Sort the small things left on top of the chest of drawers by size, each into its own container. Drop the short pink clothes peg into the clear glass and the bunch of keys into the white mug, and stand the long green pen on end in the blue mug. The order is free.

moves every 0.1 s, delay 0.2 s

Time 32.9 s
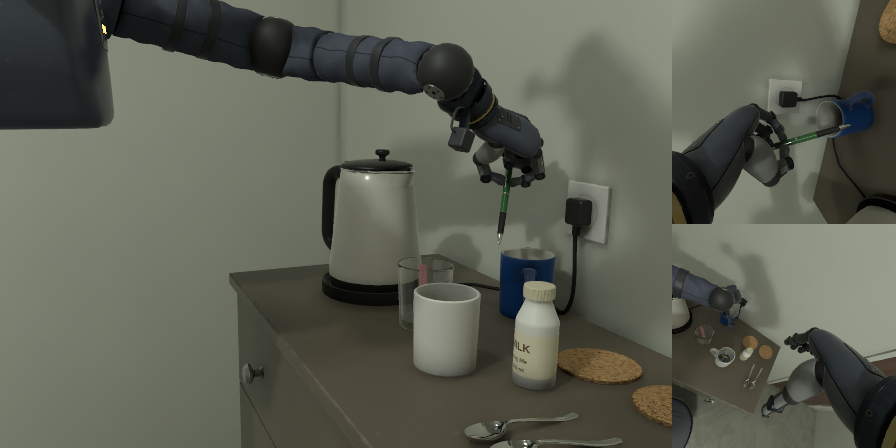C511 R513454403500600500593500536096t515488623i521606624m504606625r487607622l472604602e459402319 L565531490510574566401500515000t518465605i520444608m507455563r490457556l478459551e474481511

L509498502509510498500
L506498502507508498500t501496499i500506496m500499499
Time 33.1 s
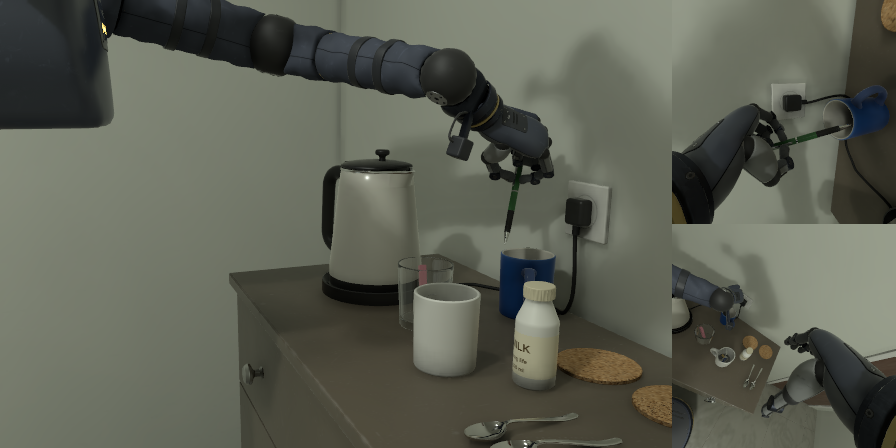C511 R513454403500600500593500536096t515488623i521606624m504606625r487607622l472604602e459402319 L569530491519567572403500525000t518465605i520444608m507455563r490457556l478459551e474480511

L503499502505505498500t501498500i500504497
L501500501503503499500m500500501r500500501
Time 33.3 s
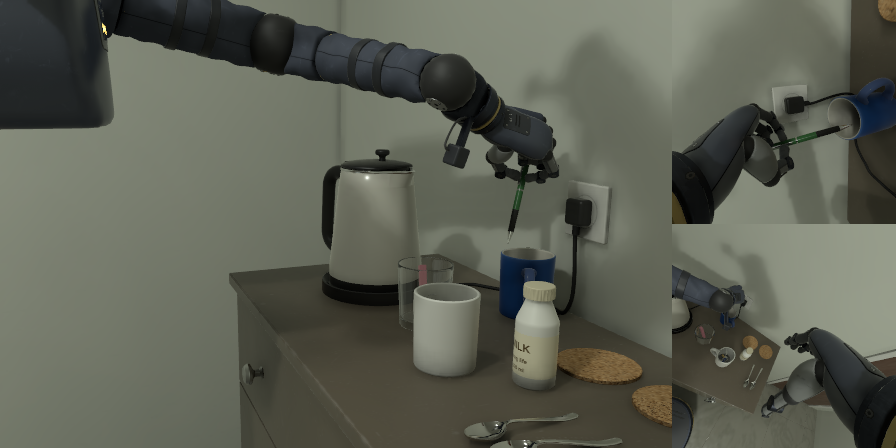C511 R513454403500600500593500536096t515488623i521606624m504606625r487607622l472604602e459402319 L570530491522564573404500530000t518465605i520444608m507455563r490457556l478459551e474480511

L500500500501502499500l501500501
Lm500501502
